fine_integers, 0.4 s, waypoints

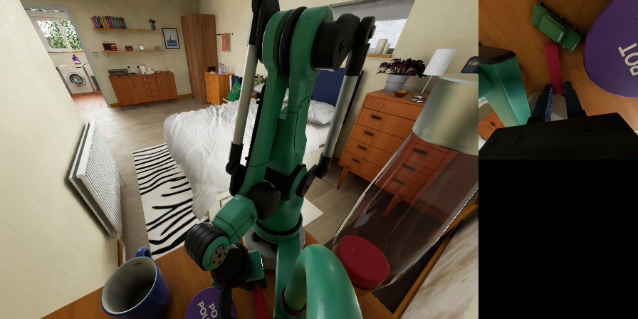R 24 120 44, -33 -20 -92, 90 24 -37, 17. Camera 21 254 405, 19 -80 -56, -97 -24 0
2445,11952,4392,-17718,-23547,5544,1691

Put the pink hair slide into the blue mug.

1986,13606,4296,-20440,-20691,4805,0
